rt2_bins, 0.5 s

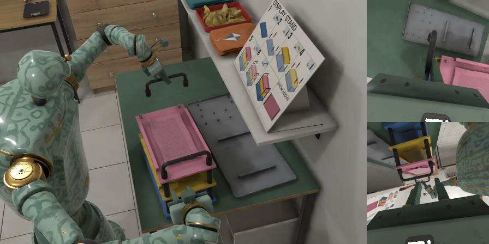R 525 -252 317, -26 87 -43, -96 -29 0, 35. L 479 317 311, 45 14 -88, 29 -96 0, 13. Base. Camera 575 -957 1237, -3 74 -67, 100 -2 -7

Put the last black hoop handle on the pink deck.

0 128 128 128 128 128 128 175 110 79 135 128 128 130 255 128 128 128
